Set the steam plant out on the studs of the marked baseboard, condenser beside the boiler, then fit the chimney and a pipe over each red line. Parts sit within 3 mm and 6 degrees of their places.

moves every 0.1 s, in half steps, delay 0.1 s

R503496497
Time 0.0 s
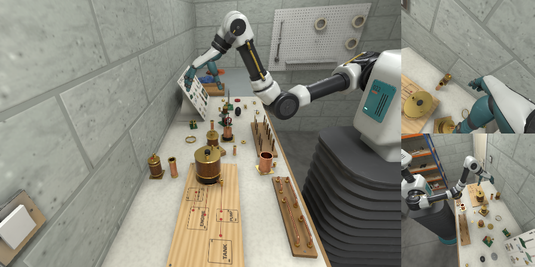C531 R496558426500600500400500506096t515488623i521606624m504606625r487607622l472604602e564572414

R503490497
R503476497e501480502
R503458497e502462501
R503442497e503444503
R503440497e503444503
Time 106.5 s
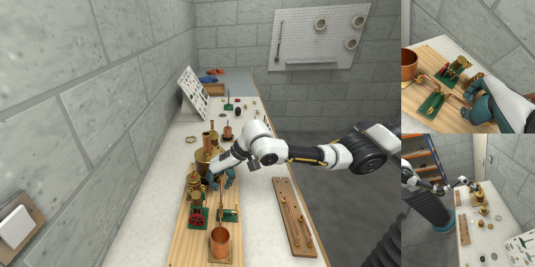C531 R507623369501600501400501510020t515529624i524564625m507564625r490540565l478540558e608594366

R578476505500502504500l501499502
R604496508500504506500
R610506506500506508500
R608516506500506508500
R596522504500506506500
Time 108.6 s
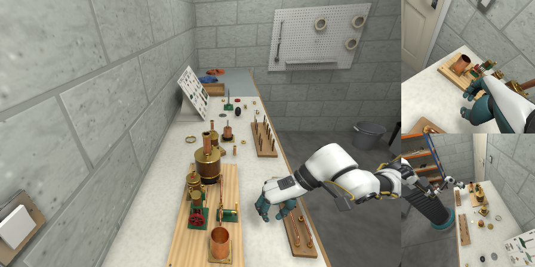C531 R542626331492600501400492501020t515529624i524564625m507564625r491540566l479539560e640611349

hold
R495502517
hold
hold
hold
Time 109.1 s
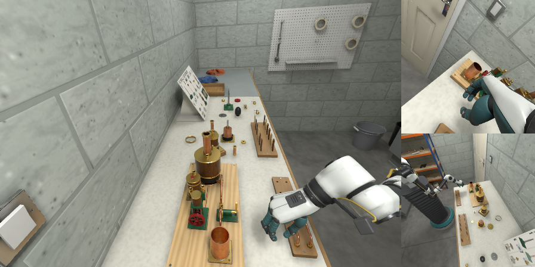C531 R541627328493600500400493499020t515529624i524564625m507564625r491540566l479539560e640610348

hold
hold
hold
hold
hold
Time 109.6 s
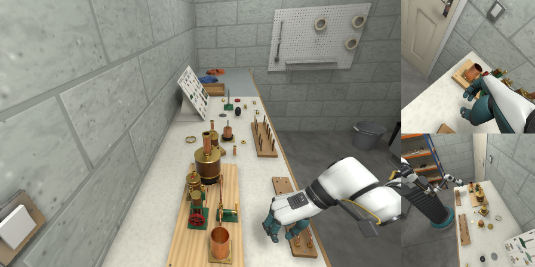C531 R542627326493600501400493499020t515529624i524564625m507564625r491540566l479539560e640610347

hold
R514484501500502502500
R527472507501504506500
R549468521500506510500
R568476531500508512500
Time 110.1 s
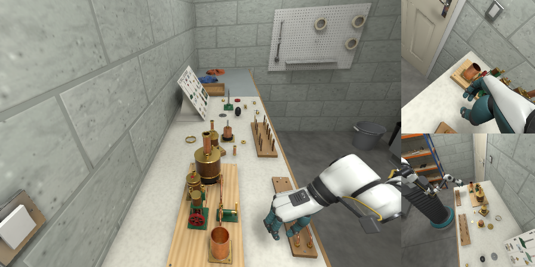C531 R544624327490600501400490501020t515529624i524564625m507564625r491540566l479539560e644611350

R583488538499510514500
R586498538501512516500
R575516532501510514500
R555532522502508511500
R531542510501506506500
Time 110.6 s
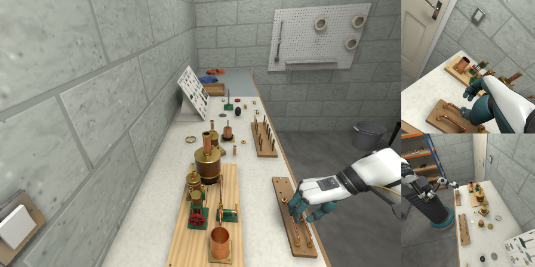C531 R562624336478598502403478509020t515529624i524564625m507564625r491540566l479539560e667611362

R514538503501504504500
R502524498
hold
hold
hold
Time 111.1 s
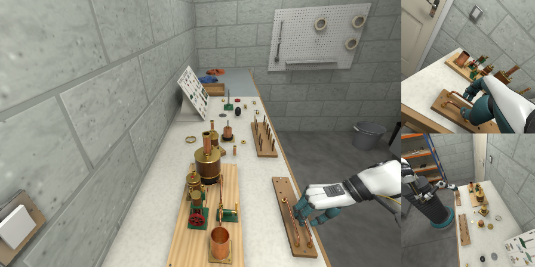C531 R565630337476597503404476511020t515529624i524564625m507564625r491540566l479539560e672611361

hold
hold
R498498498
R496498497
hold
R499498496
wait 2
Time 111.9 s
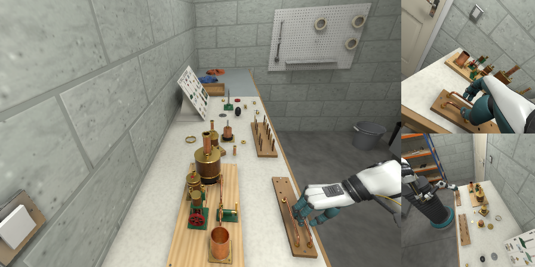C531 R564630337476597503404476511020t515529624i524564625m507564625r491540566l479539560e671611361

R506510499499500504500
R510520500499502506500t500504499i500498499m500497499l500500499
R512526500t500502500i500498500m500498500l500501500
R507520497500500502500t500503500m500498500l500500499
Rt500506499i499497500m500497499r499501498l500500498
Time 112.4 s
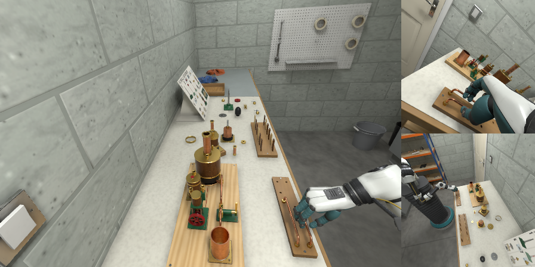C531 R566634337473596503404473512016t515532624i524563625m507562625r491540566l479539559e676611361

Rt500501500i500499500m500499500r499500500l500499500
R498498498t500498500i500501500m500501500r500500501l500500501
Rt500496501
Ri500501500
Rt500503500i500495500m500496500
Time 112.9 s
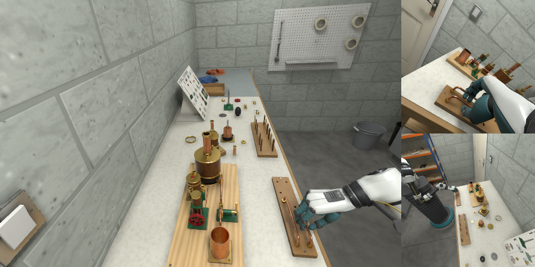C531 R566635337473596503404473511016t515531624i524562625m507562625r490540566l478539559e676611361

Rt500505500i500495500
Ri500495500m500496500
Rt500504500i500495500m500495500
Rt500504500i500495500
Rt500502500i500494500m500495500
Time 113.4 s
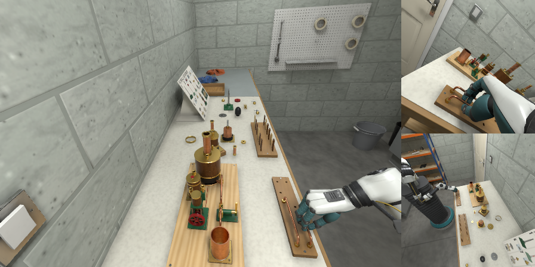C531 R566635337473596503404473511004t515536624i524555626m507556625r490540566l478539559e676611361

Ri500498499m500499499
Rt500507497i499497498m499498498r500500499l501500499
Rt501512496i498496498m499497498r500500497l501500497
Rt501512496i498495498m499496498
Rm500495498r500500497l501500497
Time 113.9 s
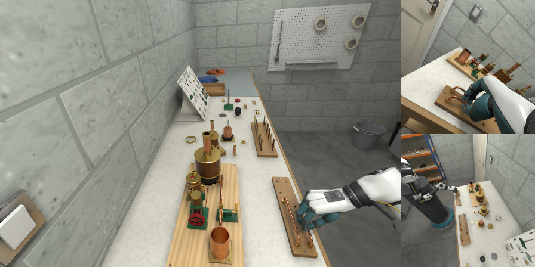C531 R566635337473596503404473511002t515538624i524555626m506555625r490540564l479539557e676611361

Ri499494498r500500497l501500498
Rr500500497l500500498
Rr500500497l500500498
hold
R500494498r500501497l500501498
R500474498
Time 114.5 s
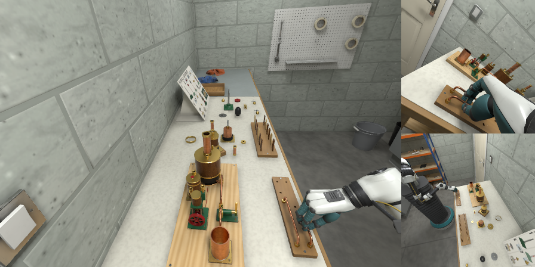C531 R566635337473596503404473511002t515538624i524555626m506555625r491540559l479539554e676611361

R498450498
R486426501r499501498l500501499
R470416509
R446416518
R424424529r500502499l500501499
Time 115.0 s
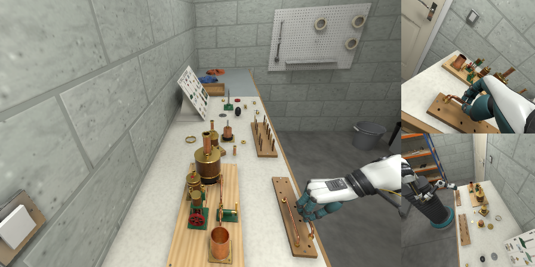C531 R563621339473596503404473511002t515538624i524555626m506555625r490542556l478541552e664608368

R406434534
R402442537
R400446536
R402450537500500498500
R400452536
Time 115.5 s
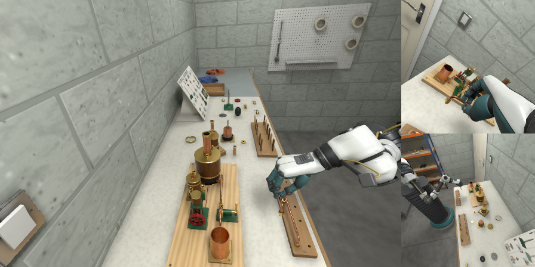C531 R540607348474596503404474511002t515538624i524555626m506555625r490543556l478542551e639596381

R400452536
R397454538
R397454538
R397456538
R398458536502500500500
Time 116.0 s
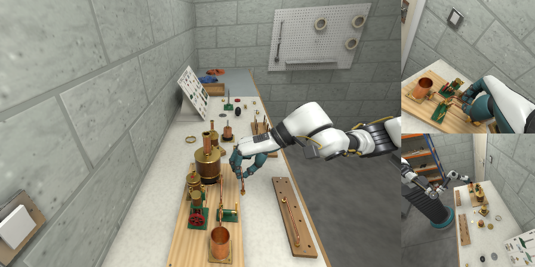C531 R515597357475597502404475511002t515538624i524555626m506555625r490543556l478542551e619589373

R397462538
R397470538
R404486537
R413502533
R432526524
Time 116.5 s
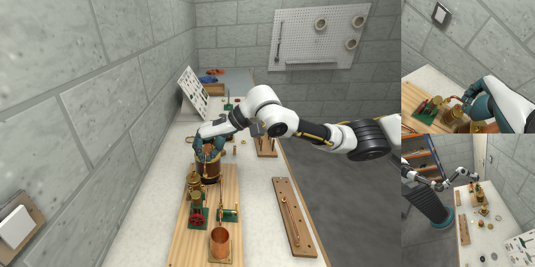C531 R490591367476597503404476511002t515538624i524555626m506555625r490543556l478542551e599576359

R455548514
R479560506502500500500
R494552501
R502532498
R505514497
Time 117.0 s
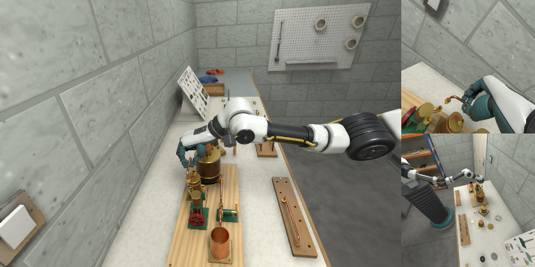C531 R481602371476597503404476511002t515538624i524555626m506555625r490543556l478542551e595571354

hold
hold
hold
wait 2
R506494499
R508494499
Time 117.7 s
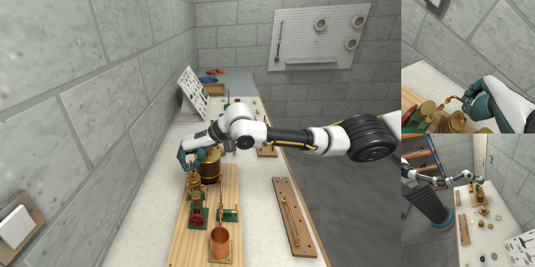C531 R481603370476597503404475511002t515538624i524555626m506555625r490543556l478542551e595572353

R508494499
hold
hold
hold
R507498497500502502500
R509500498500504502500
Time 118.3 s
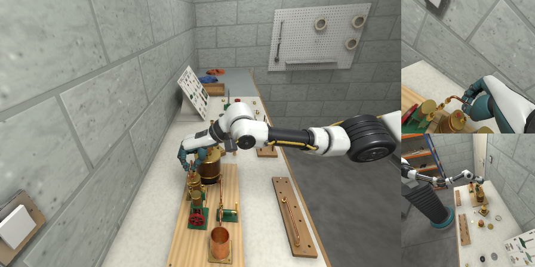C531 R482603370475597503404475511002t515538624i524555626m506555625r490543556l478542551e596573354

R509502498500504502500
R509500496500504502500
R507502495
R505504497
R502504498
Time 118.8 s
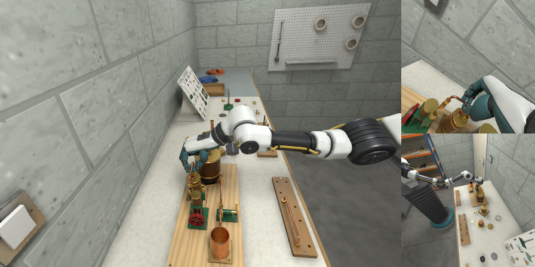C531 R483605370474597503404474514002t515538624i524555626m506555625r490543556l478542551e597575354

R504504499
R504506499
R504504499
R504506499
R504504499
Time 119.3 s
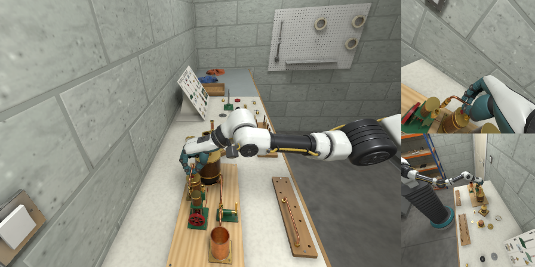C531 R483607370474597503404474514002t515538624i524554626m506555625r490543556l478542551e597576354

Rt502510497i498493497
hold
R504496499
hold
hold
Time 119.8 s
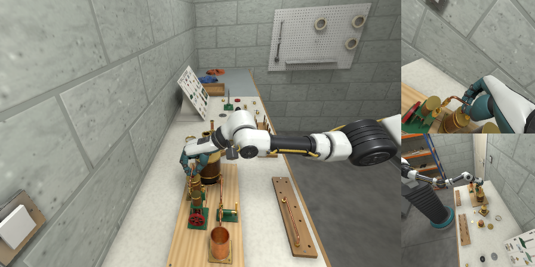C531 R483608370474597503404474514002t515537624i523554625m506555625r490543556l478542551e597576354

Rt501506498i500497499m500498499
Rt500501500i500499500m500499500
Rt500498500i500502500m500502500
Rt500496500i500504500m500504500
Rt500492500i500510500m500509500r500499502l500499501
Rt500494500r500498504l500498504
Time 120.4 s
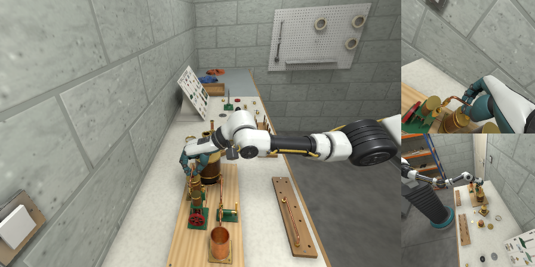C531 R483608370474597503404474514009t515534624i523557625m507558625r490543556l478542551e597576354

Ri500505500r500497505l501497504
Rm500501500r500499506l501499505
R504484499
R504464499r500501503l500500503
R515448495r500500502
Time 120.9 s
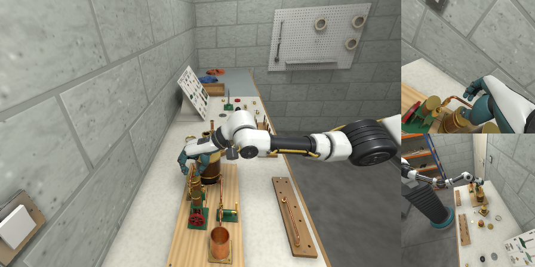C531 R483607370474597503404474514020t515529624i523564625m507564625r490541563l479540557e597575354

R541446487498500498500r500500502l500500502
R569466478499500496500
R593492472499498494500r500499501
R603518468499498492500r500499501
R608532467498498489500
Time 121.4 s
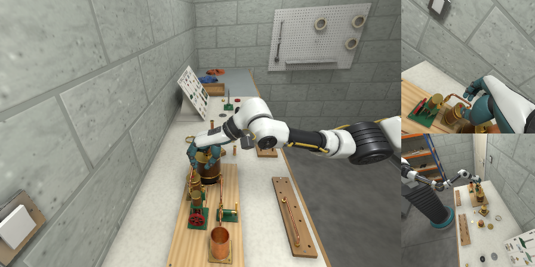C531 R496600366477597503404477514020t515529624i523564625m507564625r490540566l478539559e609585365

R606538467498498487500
R604540466498498487500
R602542466498500487500
R602544466497500485500
R604546466497498485500
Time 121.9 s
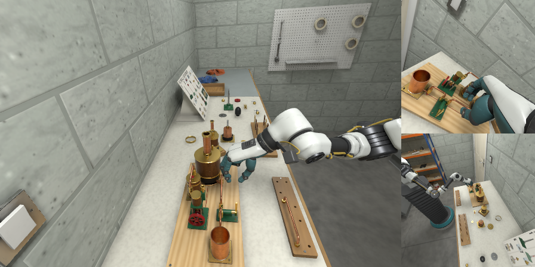C531 R521609358485599502402485513020t515529624i523564625m507564625r490540566l478539559e627593377

R602546468498498487500
R602546468498498487500
R600546468498498487500
R593546468498498489500
R582544473499500492500
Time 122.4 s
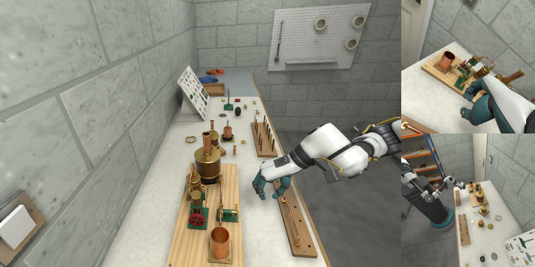C531 R546621351495600500401495512020t515529624i523564625m507564625r490540566l478539559e643596383

R567540478499500494500
R548536484501500494500
R527526489
R512514492
R503504496
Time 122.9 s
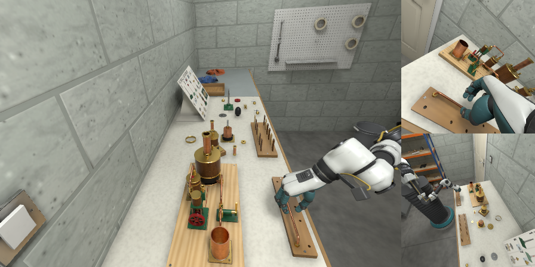C531 R558630347499600500401499512020t515529624i523564625m507564625r490540566l478539559e653601380

hold
hold
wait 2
R498498498
R497498495
hold
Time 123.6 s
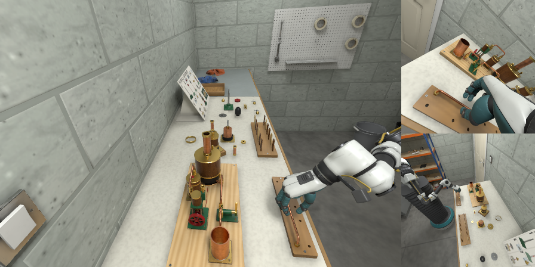C531 R558630347499600500401499512020t515529624i523564625m507564625r490540566l478539559e652601380

hold
hold
R502510500500498500500t500502500i500499500m500499500
R502520500t501507498i500497499m500497499r500500499l501500499
R502524500t500503500i500499500m500499500r500501500l501500500
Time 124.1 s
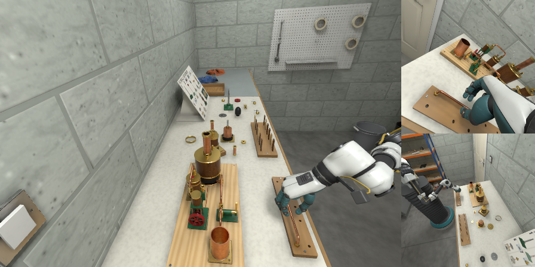C531 R558632347500600500401500511017t515531624i523563625m507563625r490540566l479539559e653601380

R500518498t500505499i500497499m500497499r500500499l500500499
R500510498t500507498i499496499m499496499r500500497l500500497
Rt500498501i500500501m500500501r500500501l500500501
Rm500502501
Ri501502501r500500502l500500502
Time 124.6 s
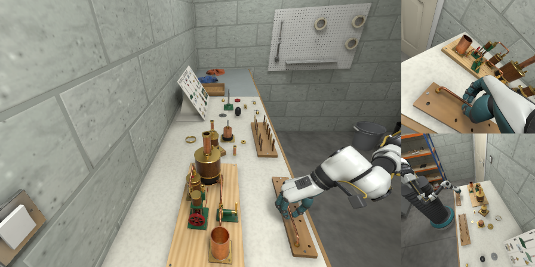C531 R558635347499600500401499511013t515534624i523562626m506561625r490540566l479539559e654602378

hold
Rt500499500
Rt500506500i500494500m500495500
hold
Rt500506500i500493500m500495500
Rt500505500i500493500m500495500
Rt500500499i500498499m500495500
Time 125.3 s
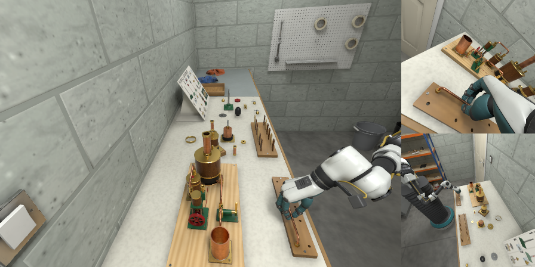C531 R558635347499600500401499511005t515537625i524556626m506557625r490540566l479539559e654602378

Rm500495500
Rt500508498i499495498m500499499
Rt501514497i499493499m500499498r500500498l500500498
Rt501517495i498492498m499497497r500500497l501500497
Ri497491497m499495497
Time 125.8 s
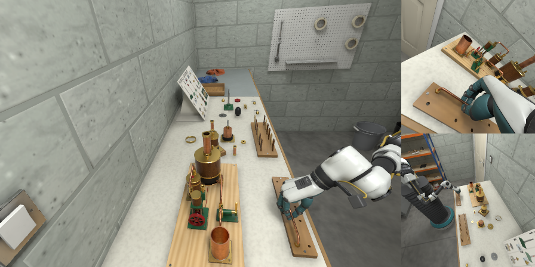C531 R558635347499600500401499511002t515538625i525555627m507556625r490540565l478539558e654602378

Rt501514495r500500497l501501498
Rr500500497l500500498
Rl500500498
Rr500500497l500500498
hold
R500494498r500501497l500501498
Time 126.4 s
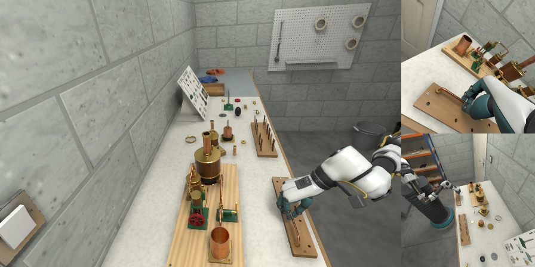C531 R558635347499600500401499511002t515538625i524554627m506555625r491540560l479540554e654602378

R500474498
R498450500
R479426506r499501498l500501498
R457416514
R432414524
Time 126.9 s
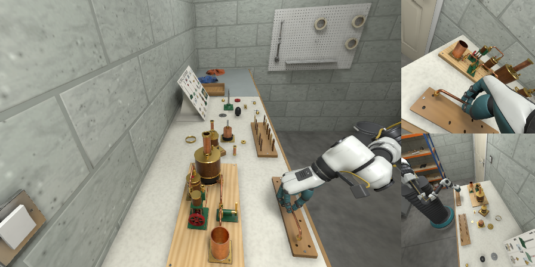C531 R555624349499600500401499511002t514538625i524554626m506556625r490541556l478542551e647596385

R419418532r500502499
R410420534
R410422534
R410424534
R408424536
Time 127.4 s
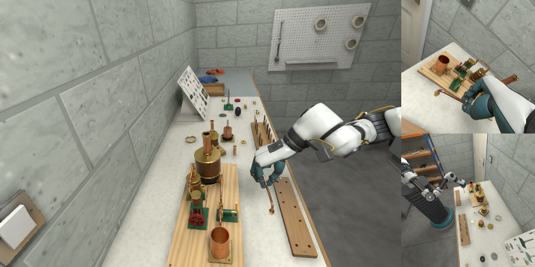C531 R534605357500600500401500511002t514538625i524554626m506556625r490543556l478542551e627585386

R408424536
R408424536
R410426536
R408426536
R410430536
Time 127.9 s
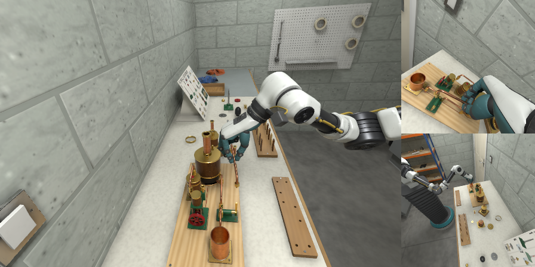C531 R511588367500600500401500511002t514538625i524554626m506556625r490543556l478542551e605577370

R412436535
R425468529
R441504524
R465546516
R486568508
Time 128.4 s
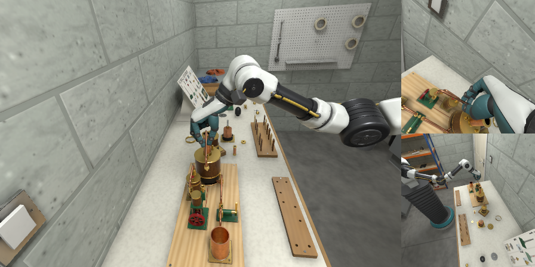C531 R493584373500600499401500511002t514538625i524554626m506556625r490543556l478542551e591562357

R502570502
R504552499
R505526497
hold
hold
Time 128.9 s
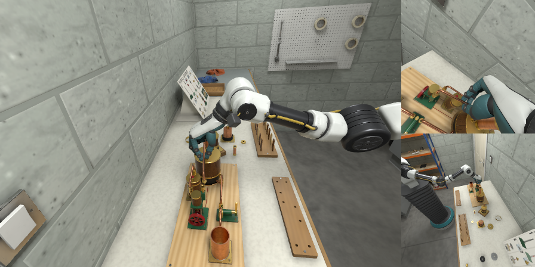C531 R493595374500600500401500511002t514538625i524554626m506556625r490543556l478542551e594567358

hold
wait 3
R506494501
hold
hold
R506496499t503514496
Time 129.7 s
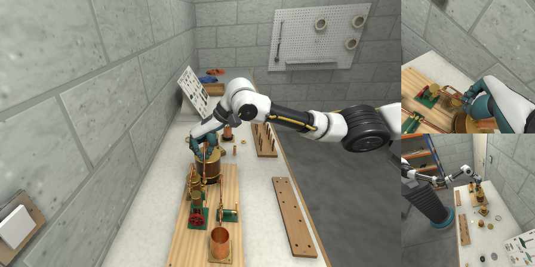C531 R493595374500600500401500511002t514538625i524554626m506556625r490543556l478542551e594567358

hold
hold
R502496498500502500500
R502498498498506502500
R502500498495510503500
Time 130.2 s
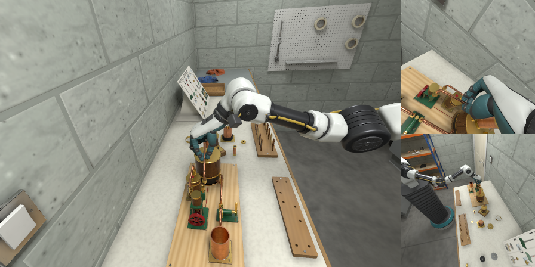C531 R493595374499600500401499513002t515538625i524554626m506556625r490543556l478542551e594568358

R504502499495512503500
R504502499495510503500
R504504499
R504504499500502502500
R504504499
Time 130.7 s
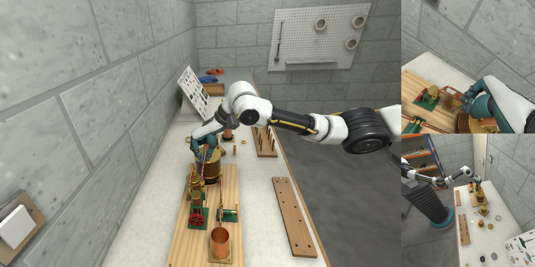C531 R493597374497600497402498519002t515538625i524554626m506556625r490543556l478542551e595570359

R504504499
R504506499
R504506499
R505506497
R505504497
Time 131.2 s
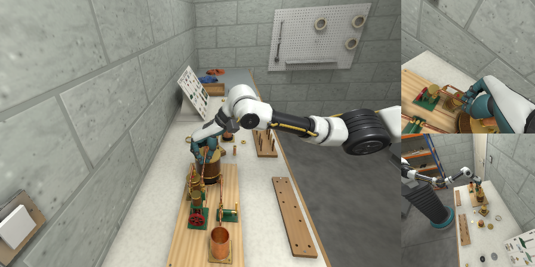C531 R493600374497600497402498519002t515538625i524554626m506556625r490543556l478542551e596571359

R504502499
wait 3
Rt502509497i499494498m500496498
Rt500502500i500499500m500499500
Rt500498500i500502500m500502500
Rt500497500i500504500m500504500
